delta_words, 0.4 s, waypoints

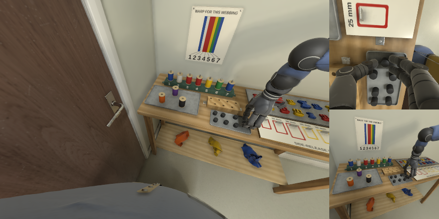R 438 509 356, -1 100 -1, -30 -1 -95, 27, tips 0 -27 177, 15 22 178, -15 24 178. Base. Camera 542, 0 76 65, 100 1 0

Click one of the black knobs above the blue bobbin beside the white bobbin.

R down 5 away 1 tipaway 0 close 27t500507500i500491500m500492500 B500500500
